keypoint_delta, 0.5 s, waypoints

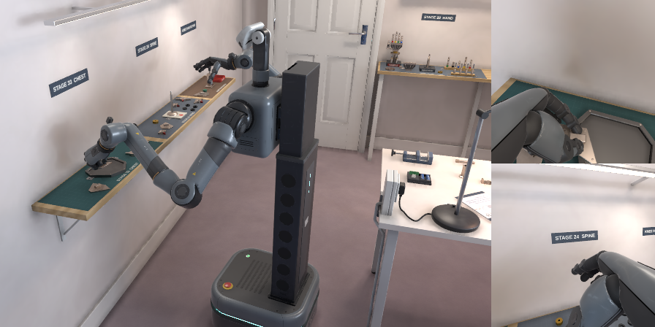R -199 600 2112, -73 64 -23, -55 -36 75, 96, tips 17 -13 122, 29 106 124, 6 107 125, -18 107 121. L -569 811 1589, 3 79 61, 93 -24 26, 0, tips 16 -36 123, 24 -58 125, 6 -45 64, -14 -43 56. Base. Camera 887, 0 46 89, 100 -1 0

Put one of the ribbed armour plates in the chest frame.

R500500500 L502523544542497490531499500t503487496i499513495m500500500r500500500
